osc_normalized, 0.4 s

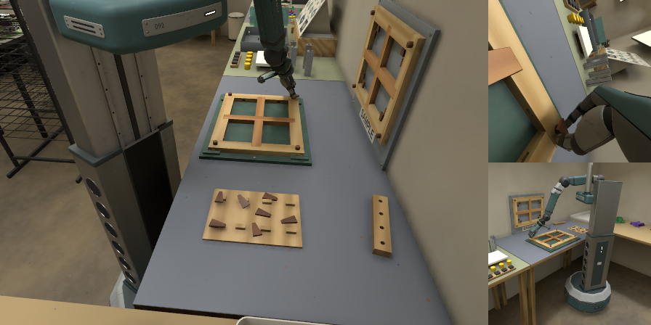R 111 640 850, 42 23 -88, -48 88 0, 5, tips 15 32 125, 15 61 126, 6 44 73. Base. Camera 586 -389 1366, -45 65 -62, 82 58 1

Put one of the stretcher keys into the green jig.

[-0.001, -0.003, 0.043, 0.000, 0.000, 0.000, 0.95, 0.000, 0.000, 0.000, 0.000, 0.000, 0.000, 0.000, 0.000, 0.000, 0.000, 0.000, 0.000]
